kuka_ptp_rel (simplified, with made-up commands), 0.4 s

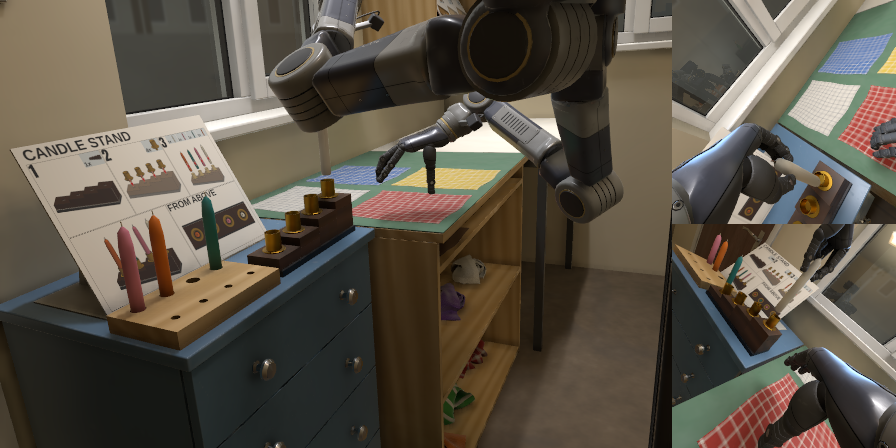R joints 91 24 -55 108 64 -83 -46, 437 -331 841, 27 14 -95, 84 45 31, 96, tips 15 -12 123, 21 106 124, 4 106 125, -13 107 122, -28 104 102. L joints -17 85 -56 58 42 -87 38, 552 -178 1011, 0 1 -100, -91 42 0, 13, tips 15 -32 124, 23 -60 126, 7 -58 125, -10 -43 56, -22 -42 51. Torso joints 500. Base. Camera -28 791 1121, 48 -83 -29, -87 -48 -8

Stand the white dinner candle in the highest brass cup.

L: PTP_REL {A1 -0.89, A2 0.21, A3 -0.06, A4 -1.08, A5 -0.21, A6 0.35, A7 0.05}
L: GRIP(0.5)
